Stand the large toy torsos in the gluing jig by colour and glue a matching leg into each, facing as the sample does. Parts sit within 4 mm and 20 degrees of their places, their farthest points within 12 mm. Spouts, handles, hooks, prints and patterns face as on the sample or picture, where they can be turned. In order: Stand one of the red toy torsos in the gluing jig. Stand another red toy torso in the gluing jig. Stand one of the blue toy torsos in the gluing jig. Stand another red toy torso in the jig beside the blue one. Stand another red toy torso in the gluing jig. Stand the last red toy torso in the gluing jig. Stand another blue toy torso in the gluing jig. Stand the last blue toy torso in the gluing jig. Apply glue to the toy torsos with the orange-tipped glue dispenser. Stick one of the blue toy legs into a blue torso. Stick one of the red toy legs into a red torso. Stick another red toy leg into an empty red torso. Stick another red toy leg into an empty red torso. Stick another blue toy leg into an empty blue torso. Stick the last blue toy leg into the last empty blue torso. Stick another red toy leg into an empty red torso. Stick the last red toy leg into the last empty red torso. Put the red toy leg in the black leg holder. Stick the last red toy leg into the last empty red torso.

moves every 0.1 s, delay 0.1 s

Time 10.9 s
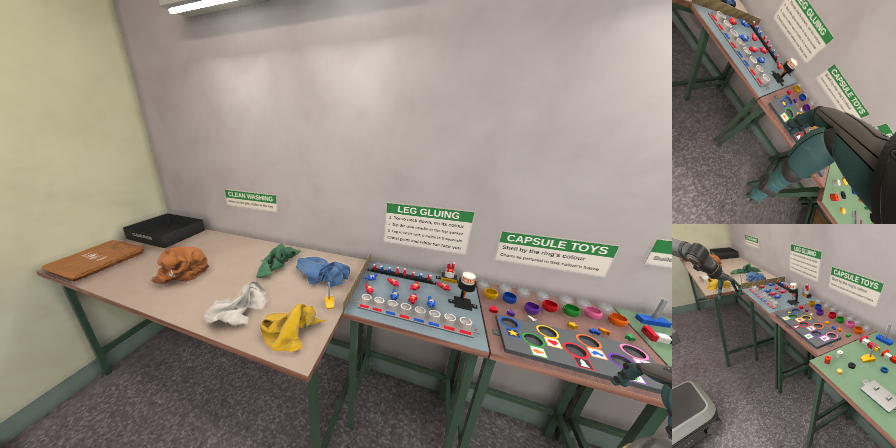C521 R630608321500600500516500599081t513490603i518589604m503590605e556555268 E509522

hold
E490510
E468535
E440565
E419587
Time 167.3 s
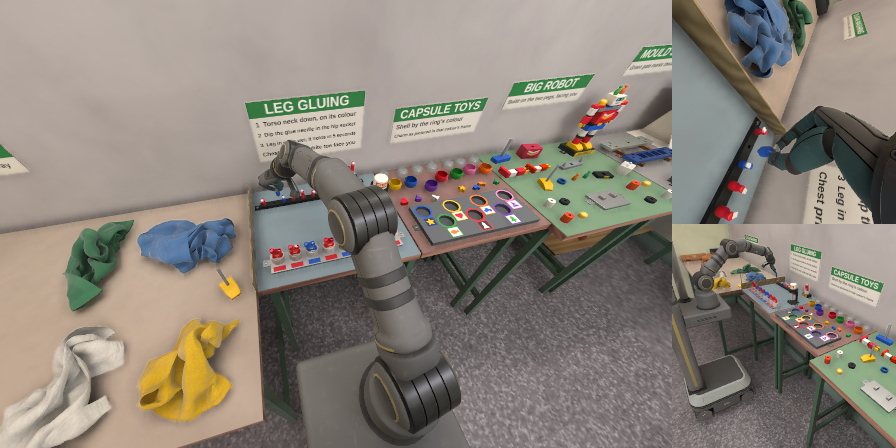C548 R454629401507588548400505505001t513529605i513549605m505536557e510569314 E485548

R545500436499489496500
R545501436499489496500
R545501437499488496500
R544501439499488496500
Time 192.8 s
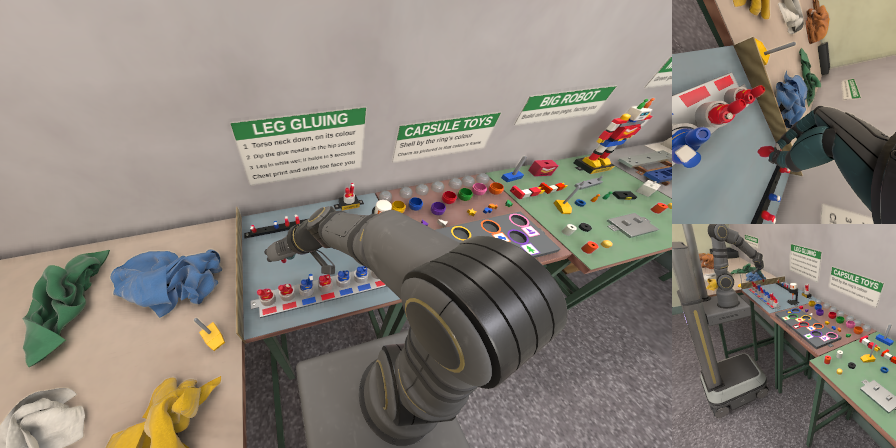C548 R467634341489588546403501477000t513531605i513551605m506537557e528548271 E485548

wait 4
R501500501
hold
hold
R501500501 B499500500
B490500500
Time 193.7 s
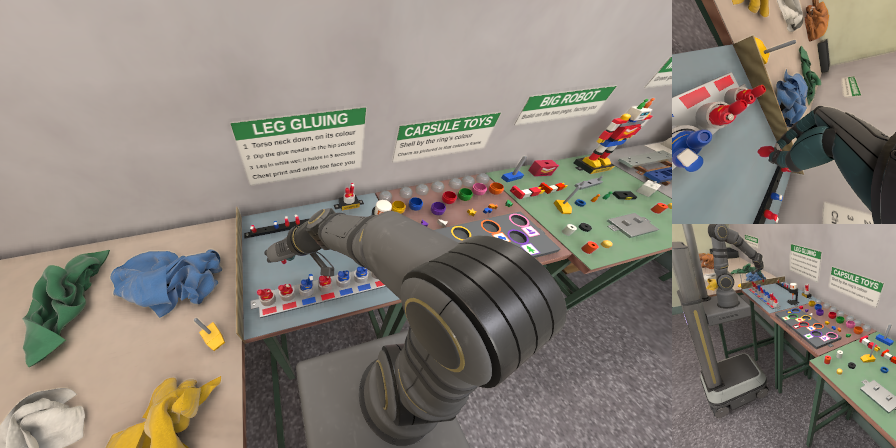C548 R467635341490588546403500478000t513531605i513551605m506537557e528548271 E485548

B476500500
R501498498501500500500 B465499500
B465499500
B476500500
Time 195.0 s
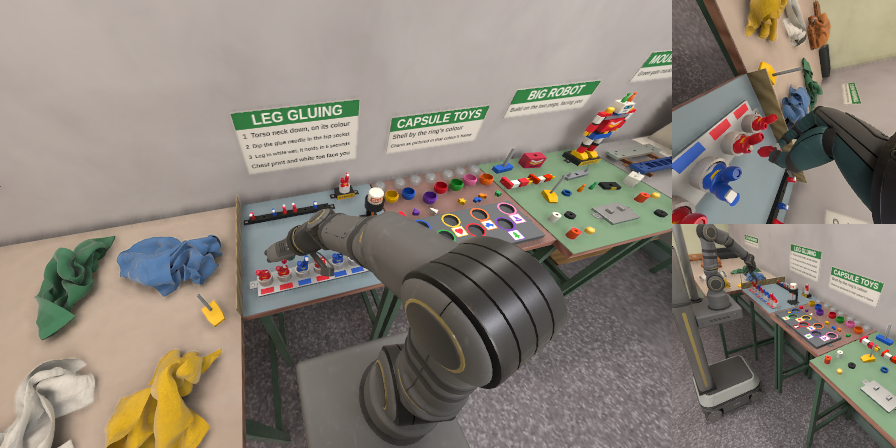C548 R465632341490588547403501478000t513532604i513551605m506537557e526546271 E485548

R501511499
R501510500499499500500
R501508501
R501506501
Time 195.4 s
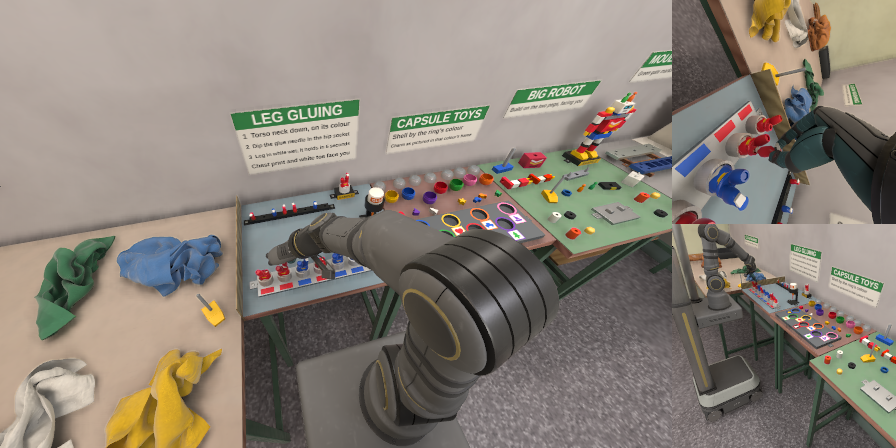C548 R466635340489588546403500477000t513532604i513551605m506537557e526546273 E485548

R500505501
R500504500
hold
hold
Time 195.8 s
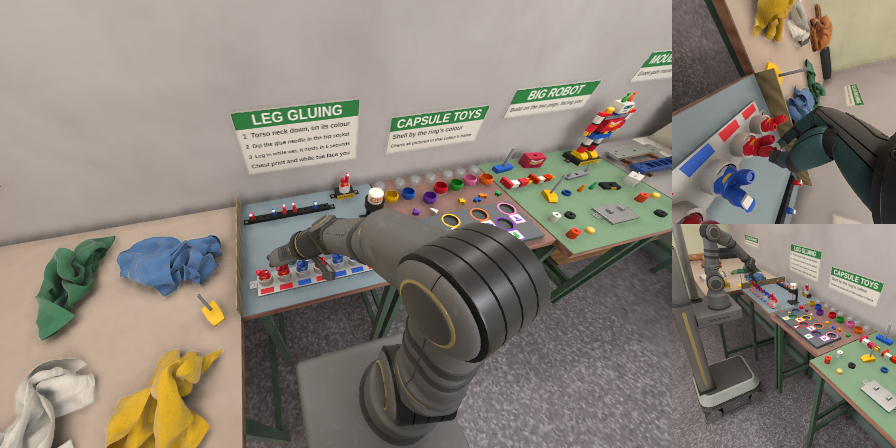C548 R466637341489588546403500476000t513532604i513551605m506537557e526546275 E485548

hold
R501500501t500503499i500497499
Rt500501500i500499500
Rt500499500i500501500
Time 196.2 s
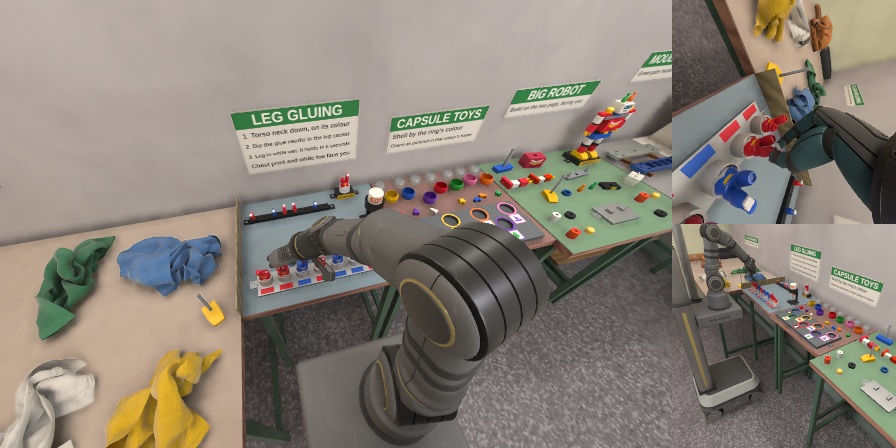C548 R466637340489588546403500476000t513531604i513551605m506537557e526546275 E485548

Rt500499500i500501500
Rt500498500i500502500
Rt500497500i500503500
Rt500493500i500506500m500500501
Rt500490500i500507500m500500502
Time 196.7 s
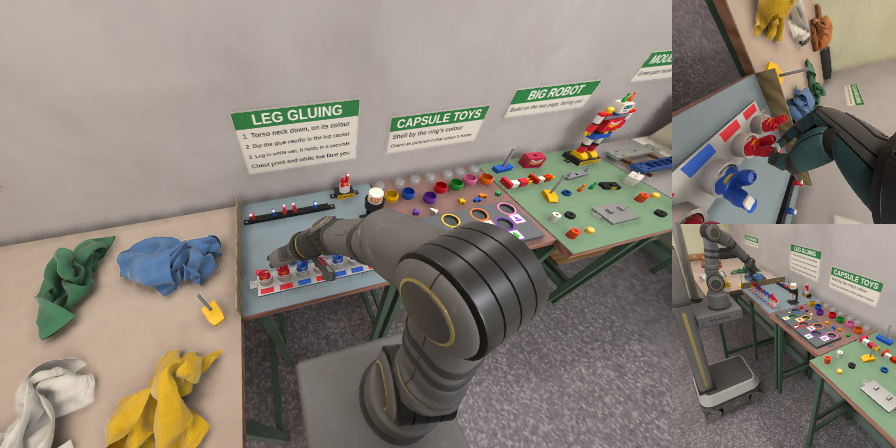C548 R466638340489588546403500476004t513528604i513554605m506537557e526546275 E485548

Rm500500504
Rm500500504
hold
hold
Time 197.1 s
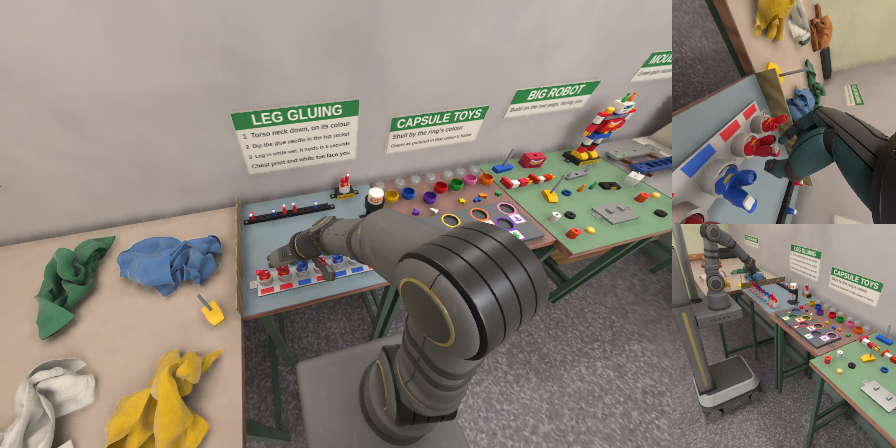C548 R466638340489588546403500476016t513520604i513560606m506536561e526546275 E485548

R500499500t500499500m499500501
R500493500
R500486501
R498485505500502500500
R494489511500503500500
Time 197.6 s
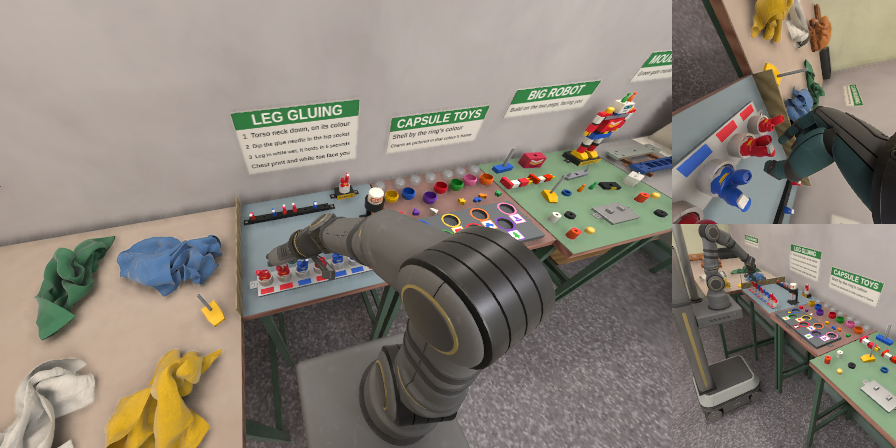C548 R465634341489588546403500477017t513519604i513560606m505536562e526546273 E485548

R486494522500505500500
R478497533500506500500
R470499545500507500500
R464499554500507501500
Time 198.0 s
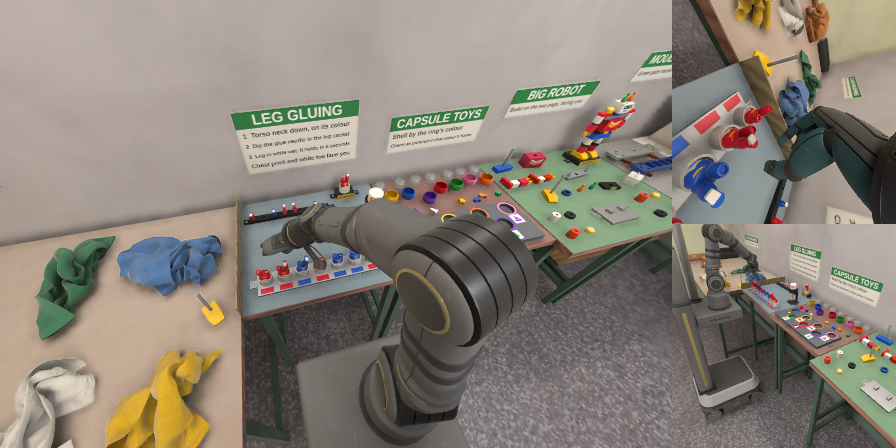C548 R461633348492588546402500482017t513519604i513560606m505536562e526546278 E485548

R460500560500507501500
R458500563500507501500
R458500563501508500500
R458500563501508500500
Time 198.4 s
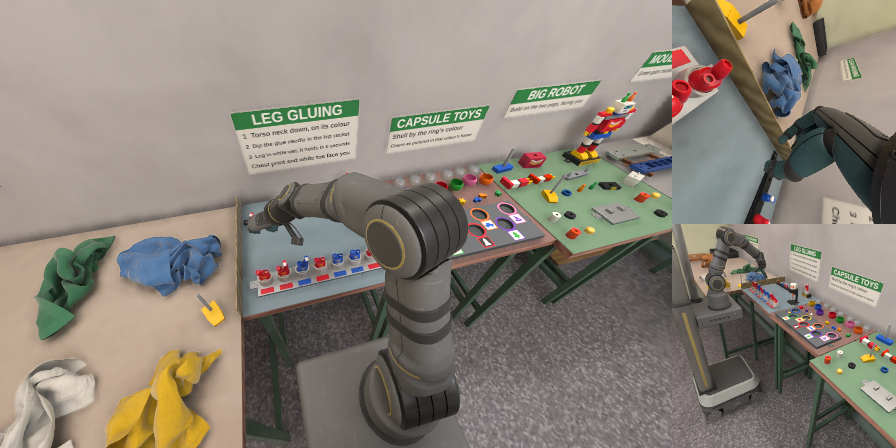C548 R447633369495589546400500490017t513519604i513560606m505536562e518553299 E485548

R458500562501508500500
R460500560501507500500
R465500552501507500500
R471502542501507500500
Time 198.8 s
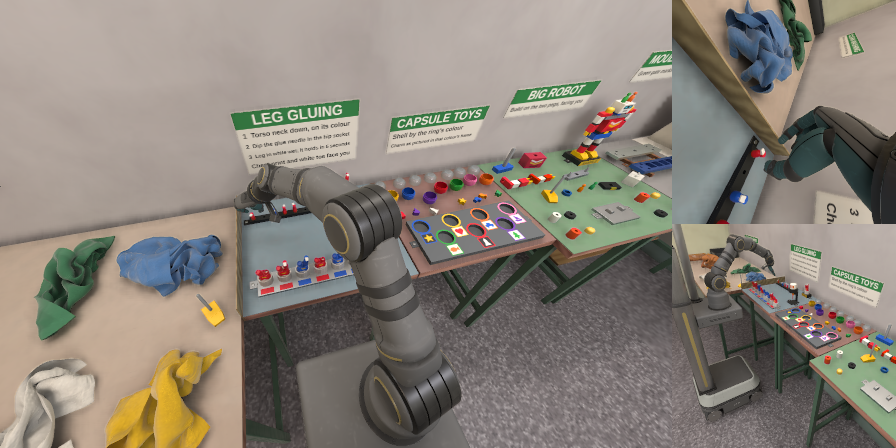C548 R435633386499589546400500498017t513519604i513560606m505536562e508562308 E485548

R480509528501507500500
R488517517501507500500
R495520508501507500500
R498519503
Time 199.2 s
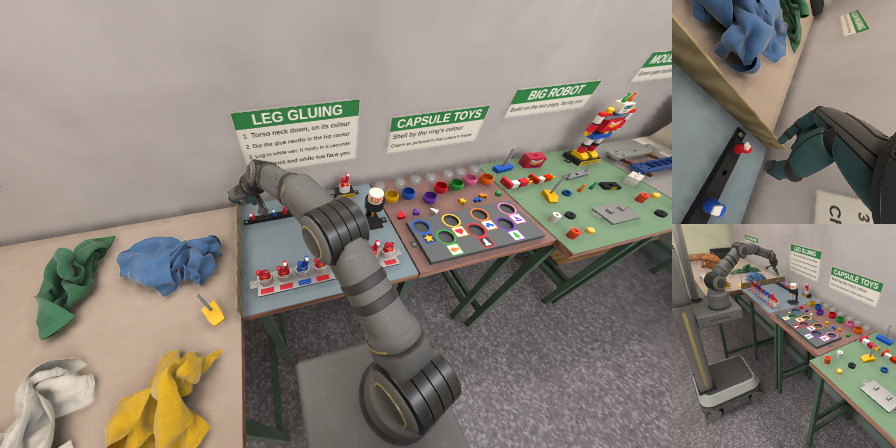C548 R429637395503589546400500506017t513519604i513560606m505536562e499573313 E485548

R500513501
R501507500500502500500
R501503500500501500500
hold
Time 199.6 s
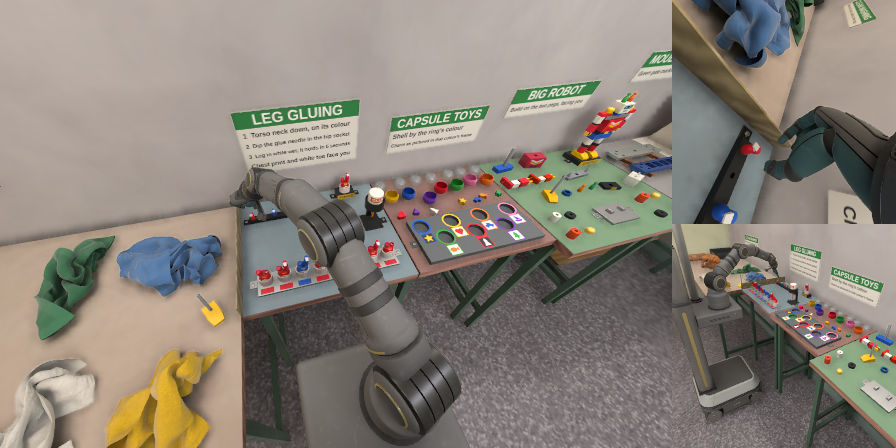C548 R429641395505588547400500509017t513519604i513560606m505536562e498575314 E485548

hold
hold
R501505500500499501500t500503500i499497500
R501512500500498501500t501511498i501489498m500500499
R501517500t500503499i500497499m501500500
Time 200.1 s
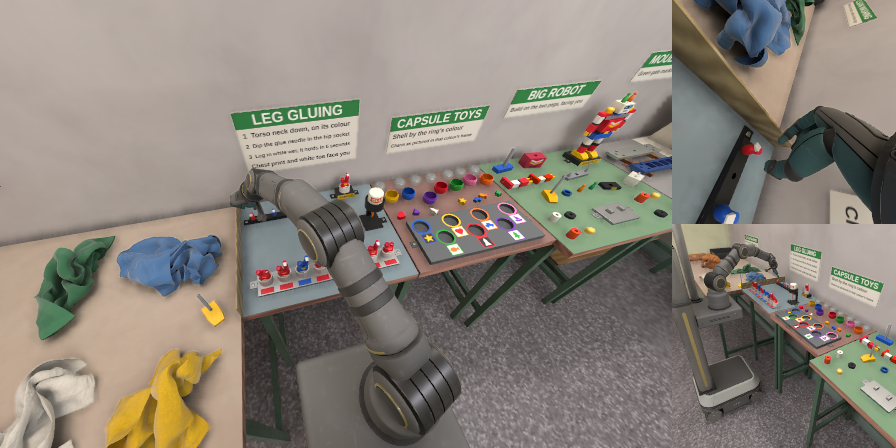C548 R429642395504588547400500509015t513520604i513559606m505536562e498575314 E485548

R501518500t501511497i501489497m500500499
R501515500t500496501i499504501m500500501
R501512500i499504501
hold
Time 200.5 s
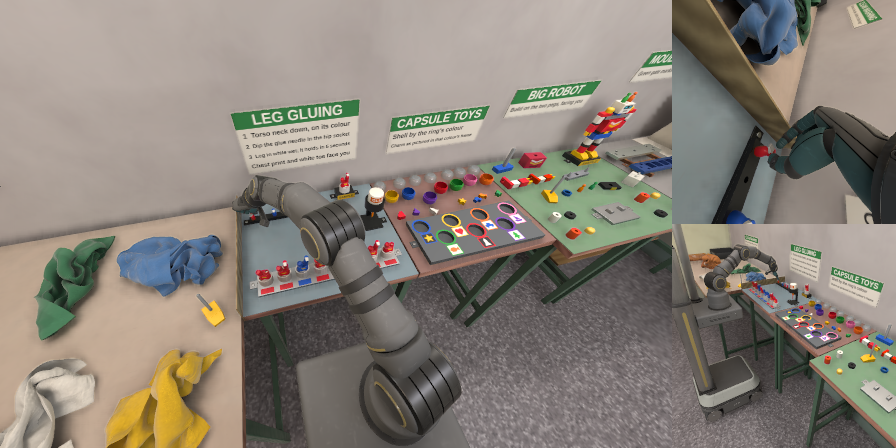C548 R428647395503588547400500508006t513526603i513553604m505536562e498577316 E485548

hold
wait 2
Rt500504500i500498500
Rt500506500i500496500
Ri500496500
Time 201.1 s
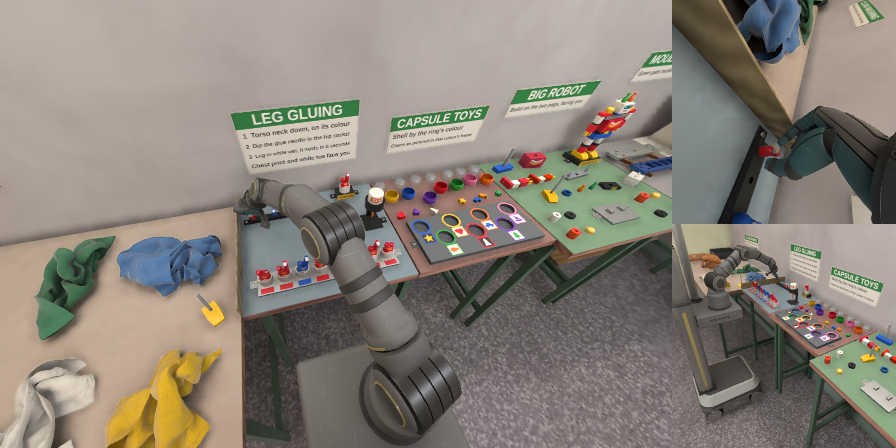C548 R429649395503588547400500508012t513522604i513557605m505536563e498578316 E485548

Rt500505500i500496500
Rt499504500i500496500
Rt499504500i500495500
Rt500504500i501495500
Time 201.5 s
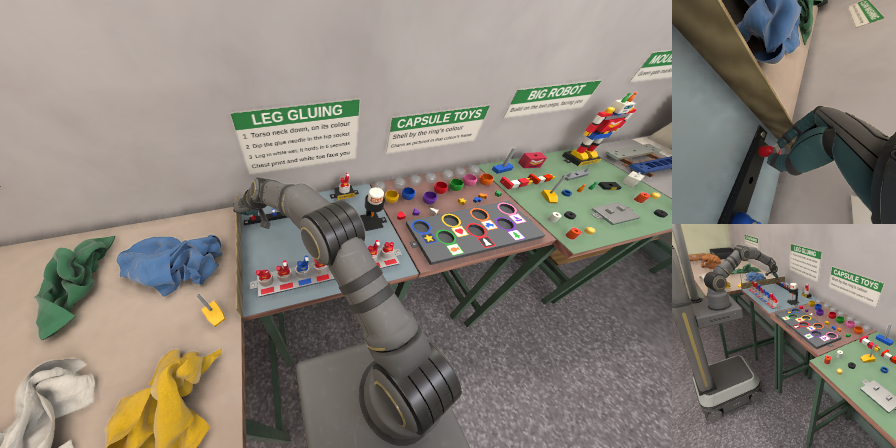C548 R429649395503588547400500508003t513529604i513552605m505536562e498578316 E485548

Rt500501500i500499500
Rt501504498i501496498m500500498
Rm500500497
R501499500t501506498i501494498
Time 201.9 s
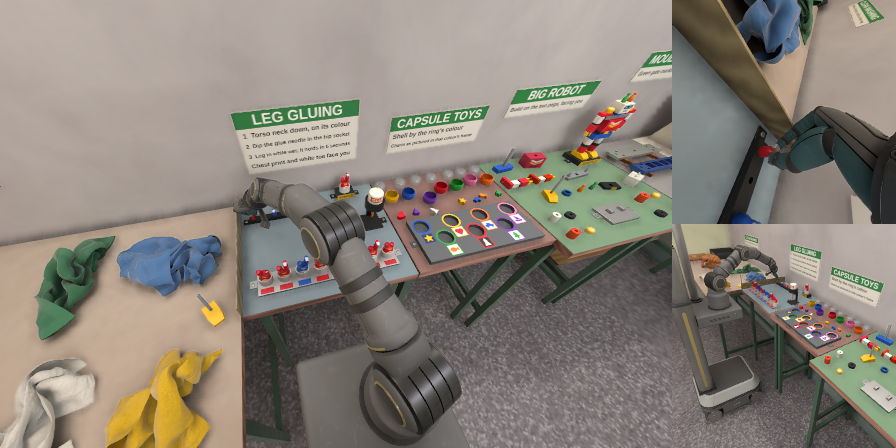C548 R429649395503588547400500508001t513530604i513550605m505536562e498578316 E485548

R501496500i500495499m500500497
R501491500
R501483500m500500498
R500475500m500500498
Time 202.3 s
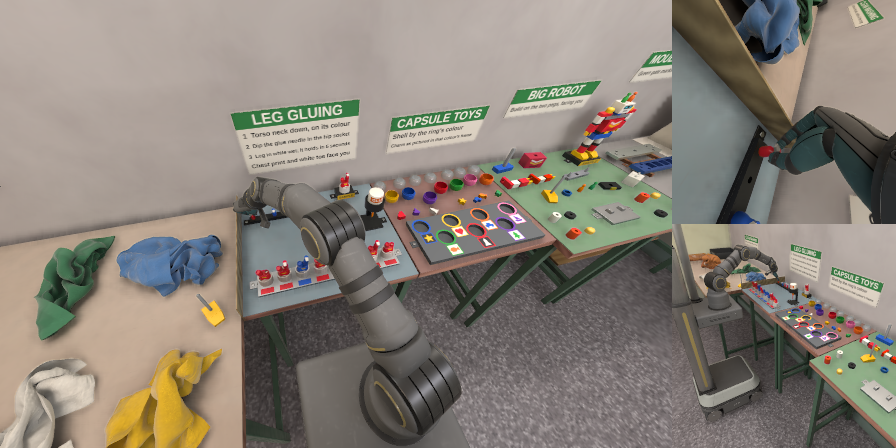C548 R429647395503588547400500508000t513530604i513550605m505537558e498577316 E485548

R501467500500499500500t500506499i501494499
R501462499500497500500
R503461495500496500500
R506465488500495500500e507480487
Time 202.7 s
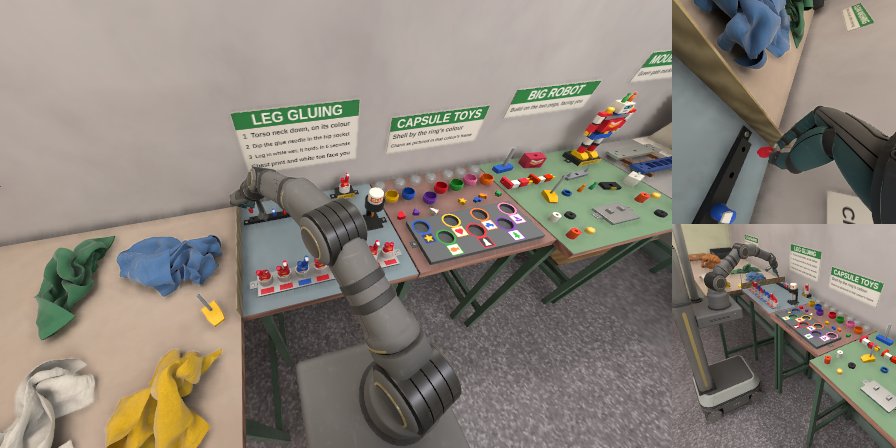C548 R429639395503588547400500507000t513530605i513550606m505537557e499574314 E485548

R511474475500495500500
R517484462500495500500
R523492449500495500500
R527496440500494499500
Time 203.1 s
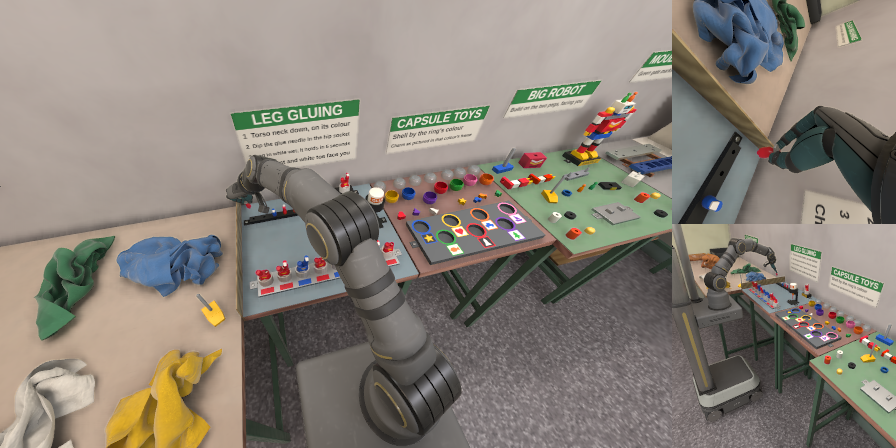C548 R431629389500588547400500501000t512530605i513550606m505537557e503566309 E485548

R529499435500494499500
R529500432499494499500
R529500432499495499500
R529500432499495499500
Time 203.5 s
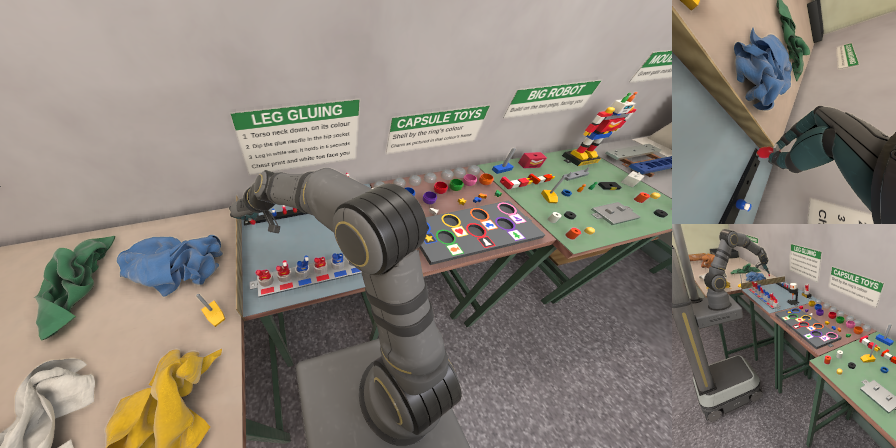C548 R439628369497588548400500495000t512530605i513550606m505537557e514554297 E485548

R529501434499495499500
R528502438500494499500
R524504449500494500500
R518507460499494500500
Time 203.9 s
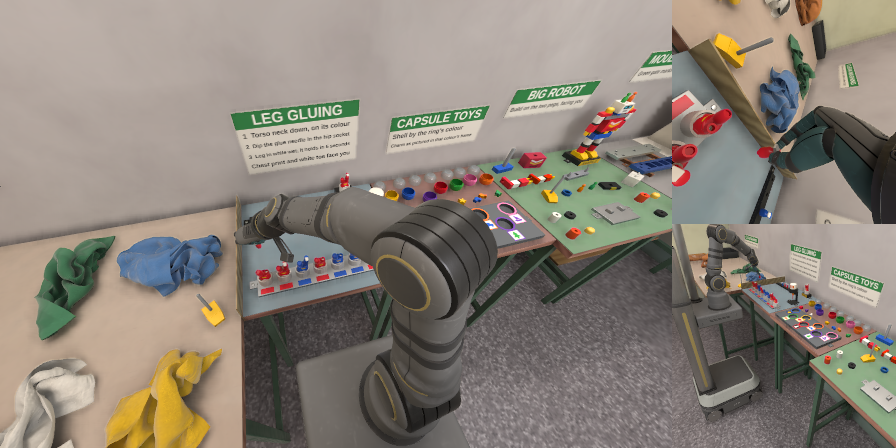C548 R448628348495588547401500489000t512530605i513550606m505537557e522547281 E485548

R512510475499495500500
R507511487
R503508495
Rt502506498i501494498
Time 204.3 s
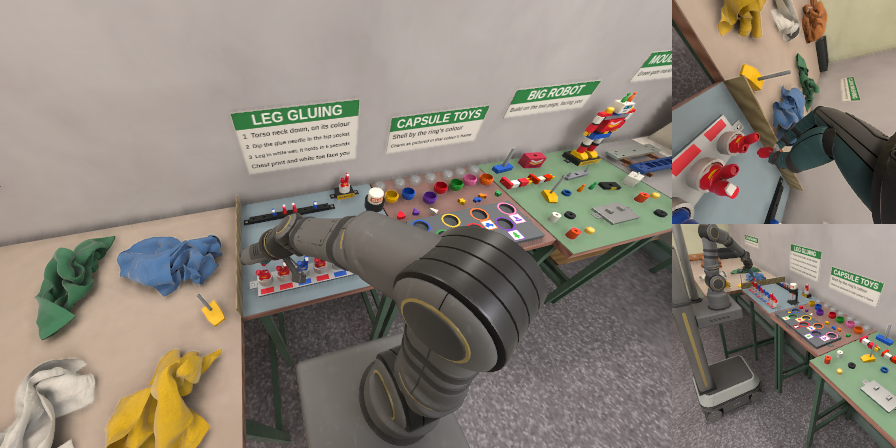C548 R453631337492588547401500483000t512530605i513550606m505537557e525546273 E485548

hold
hold
R501500501
hold
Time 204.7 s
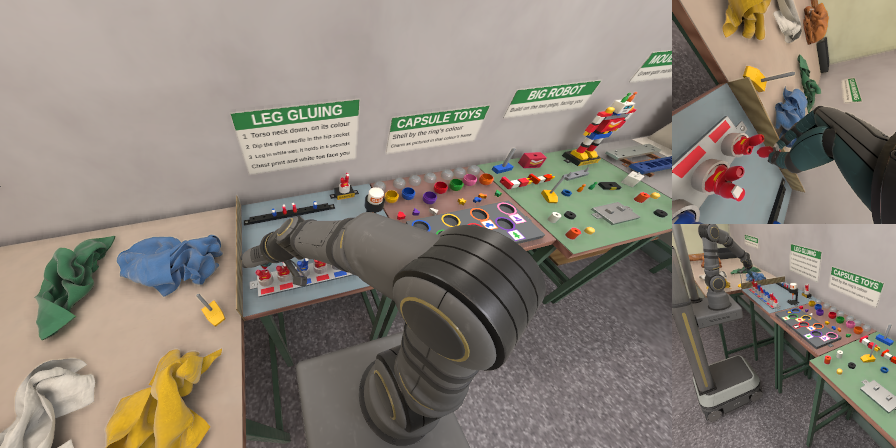C548 R453632337492588547401500483000t513530605i513549606m505537557e525546274 E485548

hold
R500505501
R499510501
R499512501
R500510501
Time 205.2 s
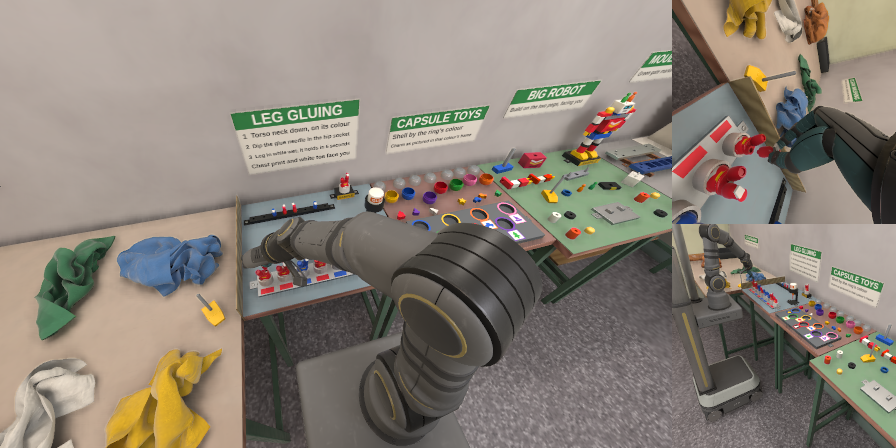C548 R453633337492588547401500483000t513530605i514549606m505537557e525546275 E485548

R501507501
R501506501
R501505501
R501504501500499500500
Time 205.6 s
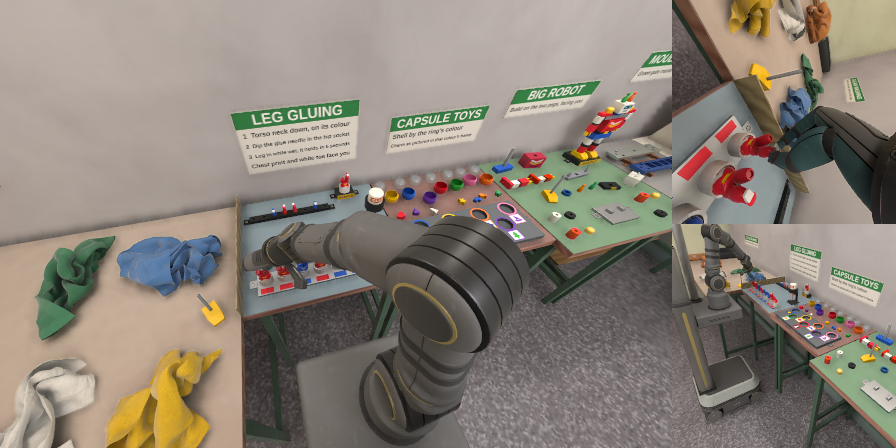C548 R453636337492588547401500483000t513530605i514549606m505537557e524546277 E485548

hold
hold
hold
R500500500
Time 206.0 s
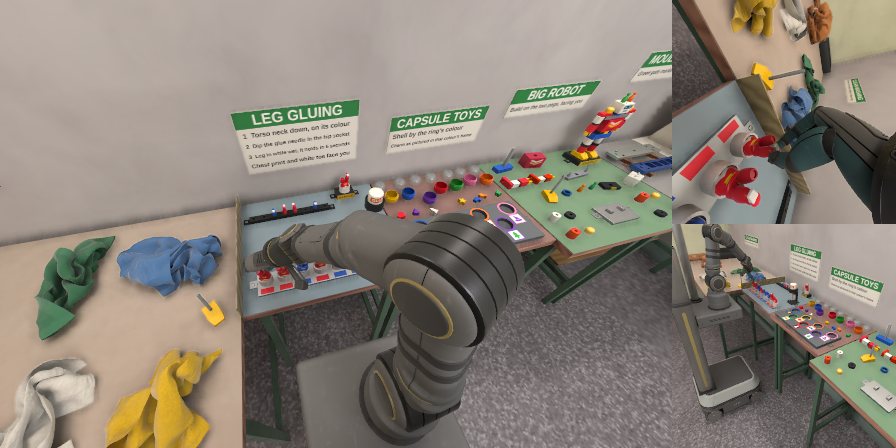C548 R453637337492588547402500482000t513530605i513549606m505537557e524546277 E485548

hold
hold
hold
Rt500503499i500497499
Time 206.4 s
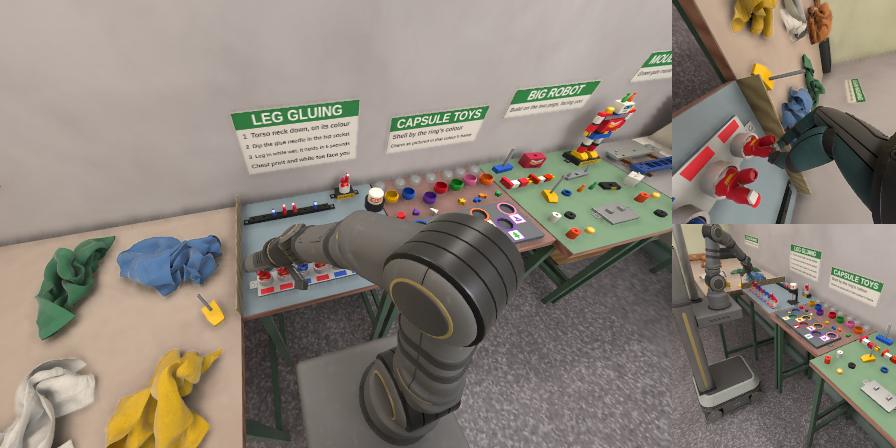C548 R453638337492588547402500482000t513530605i514549606m505537557e524546278 E485548

Rt501500500i500500501
Rt500499500i500501500
Rt500498500i500501500
Rt500498500i500502499
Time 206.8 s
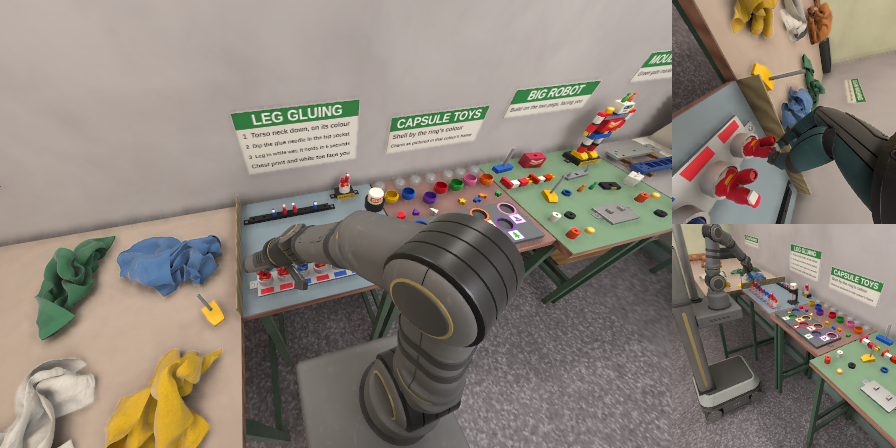C548 R453637337492588547402500482002t513529605i513551606m505537557e524546278 E485548

Rt500497500i500503500
Rt500492500i500508500m500500502
Rt500491500i500508500m500500504
Rm500500504
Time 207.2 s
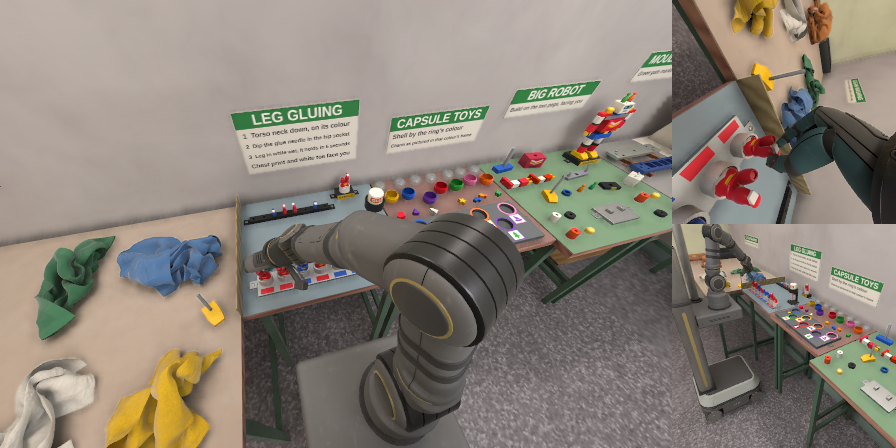C548 R453638337492588547402500482010t513524605i513556606m505537558e524546278 E485548

hold
Rm500500502
hold
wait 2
R501496501
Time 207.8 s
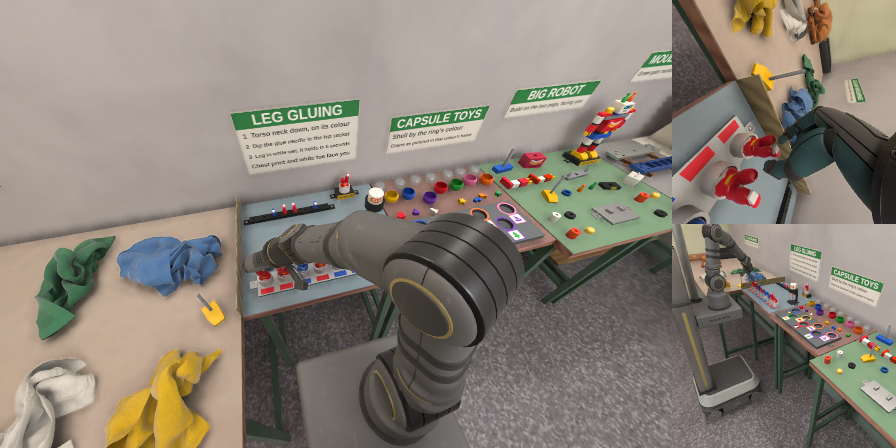C548 R453638337492588547402500482017t513519605i513560606m505536562e524546278 E485548

R501489501
R500485504
R500487508
R499492518500499500500
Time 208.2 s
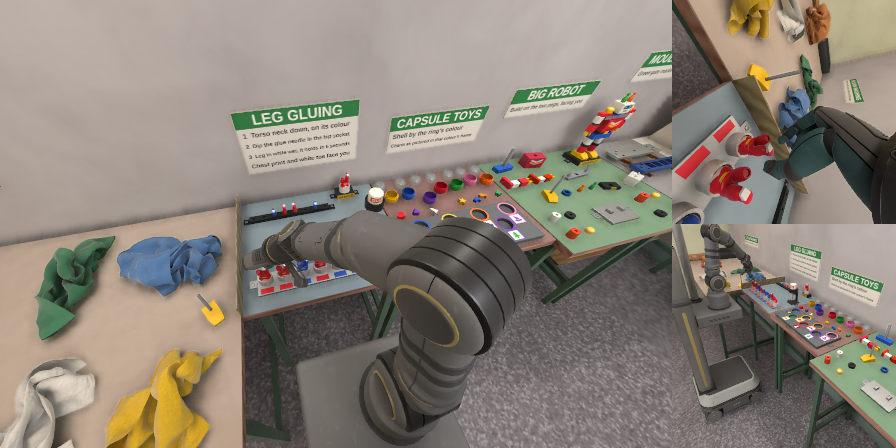C548 R453634338492588547402500482017t513519605i513560606m505536562e524546276 E485548

R498496531500498500500
R496498546500498500500
R495499559500498500500
R494500566500498500500
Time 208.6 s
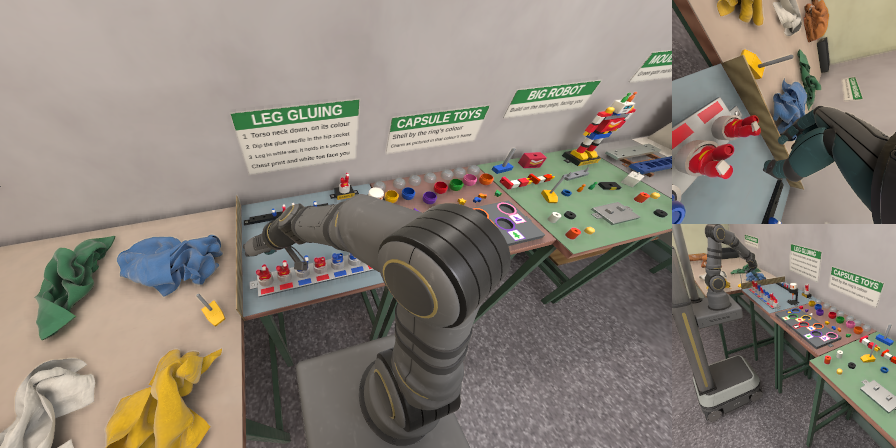C548 R452633348491588546402500480017t513519605i513560606m505536562e523547281 E485548

R494500571500498500500
R494500572500497500500
R494500572e482529548
R495500571501498500500e481534546
